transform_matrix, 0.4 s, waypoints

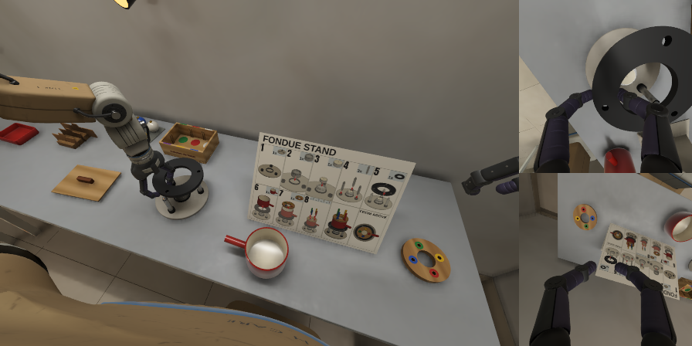R 388 -240 1193, 24 0 -97, -33 94 -8, 27, tips 0 -22 146, 0 22 147. L 364 449 898, 2 -1 -100, 96 -27 3, 30, tips 0 23 146, 0 -24 145. Base. Camera 89 28 1463, 60 21 -77, 34 -94 0
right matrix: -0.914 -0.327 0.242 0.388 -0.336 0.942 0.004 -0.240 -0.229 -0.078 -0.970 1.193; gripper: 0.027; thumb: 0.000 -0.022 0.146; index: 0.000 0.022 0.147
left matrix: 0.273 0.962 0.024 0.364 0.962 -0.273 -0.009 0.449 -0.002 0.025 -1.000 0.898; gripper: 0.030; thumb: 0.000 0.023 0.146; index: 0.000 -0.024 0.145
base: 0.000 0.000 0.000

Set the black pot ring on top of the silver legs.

right matrix: -0.914 -0.326 0.242 0.388 -0.336 0.942 0.004 -0.241 -0.229 -0.078 -0.970 1.193
left matrix: 0.275 0.958 0.076 0.358 0.962 -0.274 -0.024 0.453 -0.002 0.080 -0.997 0.908; gripper: 0.015; thumb: 0.000 -0.003 0.134; index: 0.000 0.013 0.128
